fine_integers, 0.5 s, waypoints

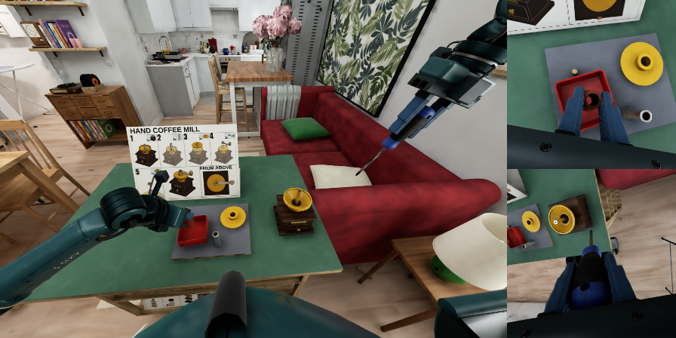R 412 -370 1236, 6 29 -96, -6 -96 -29, 33. L 438 163 970, 49 -23 -84, -42 -91 1, 19. Base. Head -6 40. Camera 114 -9 1407, 76 -8 -64, -11 -99 0
41212,-36965,123649,-28462,924,-715,3263,43817,16329,96968,28288,-6256,8274,1881,0,0,0,-1070,6996

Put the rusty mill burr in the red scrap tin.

41198,-36944,123703,-28458,922,-719,0,43970,16177,92021,28284,-6255,8269,36,-14,-16,-1,-1100,6988
